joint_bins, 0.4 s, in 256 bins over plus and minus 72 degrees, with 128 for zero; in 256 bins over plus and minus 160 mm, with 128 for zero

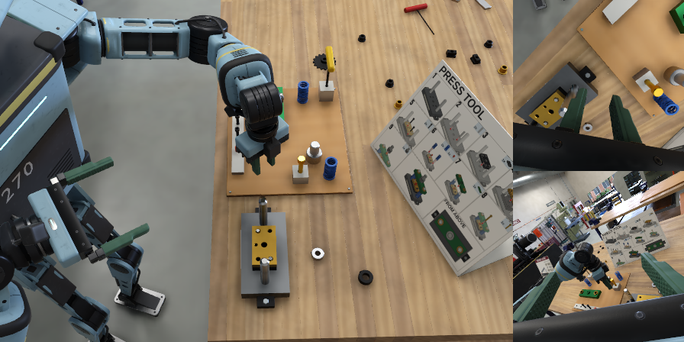R joints 61 31 -15 137 -114 68 37, 410 -87 454, 55 83 -9, 77 -55 -33, 110. L joints 83 40 -64 92 75 -104 17, 507 242 163, 1 1 -100, 52 86 1, 32. Torso joints 502. Base. Camera 771 -382 1102, -24 52 -82, 93 38 -3

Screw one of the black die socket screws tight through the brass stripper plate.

128 128 128 128 128 128 128 255 119 154 133 147 133 132 149 74 128 128 128 128
